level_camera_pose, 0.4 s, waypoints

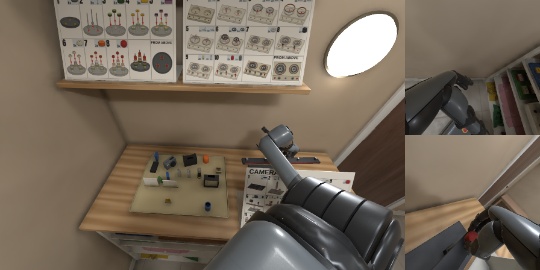R 399 598 502, 0 100 0, 93 0 36, 21, tips 17 29 123, 25 65 124, 6 68 124, -14 42 56. L -358 930 -129, 41 60 69, 81 -59 3, 96, tips 17 13 122, 29 -106 123, 6 -107 125, -18 -107 121. Base. Head -40 42. Camera 1655, 0 67 74, 100 0 0
R600650376500600500593500536021t500500500i500500500m500500500r500500500 L411732218541560569581441503096t500500500i500500500m500500500r500500500 B500500500 E500500

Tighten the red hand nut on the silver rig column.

R600649375499600500593500536026t500497500i500503500m500503500 L411733218542560568581441503096
